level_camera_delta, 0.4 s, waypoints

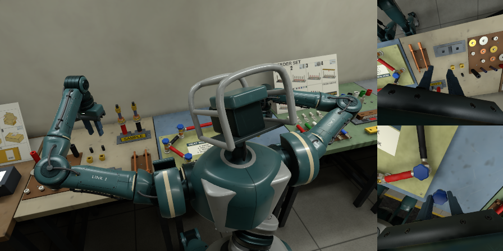R 296 708 837, 1 100 0, 60 -1 80, 34. L -400 554 692, 1 100 0, -98 1 21, 33. Base. Camera 822, -3 62 79, 100 6 0

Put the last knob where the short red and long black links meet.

R377478427500517501488 L500500500 B500500500
